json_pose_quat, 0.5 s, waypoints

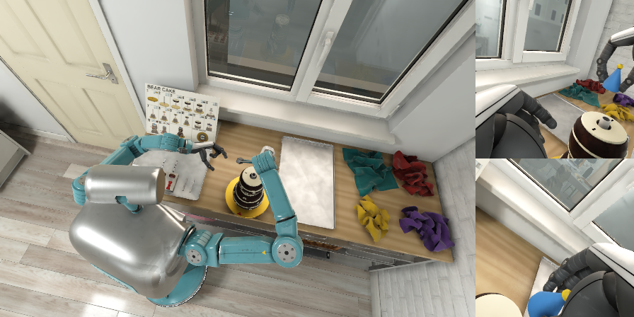R 482 -315 365, 0 -1 -100, 100 1 0, 26, tips 15 25 125, 24 67 125, 6 65 125. L 431 -133 315, -21 -79 -57, -95 29 -5, 44, tips 15 -7 124, 15 -87 126, 6 -44 74. Base. Camera -27 -366 1263, 47 15 -87, 42 -91 7
{"right": {"position": [0.482, -0.315, 0.365], "rotation": [0.005, 0.703, 0.711, -0.003], "gripper": 0.026, "thumb": [0.015, 0.025, 0.125], "index": [0.024, 0.067, 0.125], "middle": [0.006, 0.065, 0.125]}, "left": {"position": [0.431, -0.133, 0.315], "rotation": [0.360, 0.517, -0.719, 0.294], "gripper": 0.044, "thumb": [0.015, -0.007, 0.124], "index": [0.015, -0.087, 0.126], "middle": [0.006, -0.044, 0.074]}, "base": [0.000, 0.000, 0.000]}

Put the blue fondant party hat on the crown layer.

{"right": {"position": [0.457, -0.297, 0.317], "rotation": [-0.001, 0.702, 0.712, -0.005], "gripper": 0.013, "thumb": [0.015, 0.029, 0.124], "index": [0.024, 0.065, 0.125], "middle": [0.006, 0.063, 0.125]}, "left": {"position": [0.431, -0.134, 0.315], "rotation": [0.361, 0.520, -0.716, 0.294], "thumb": [0.015, -0.006, 0.124], "index": [0.015, -0.087, 0.125], "middle": [0.006, -0.044, 0.075]}, "base": [0.000, 0.000, 0.001]}
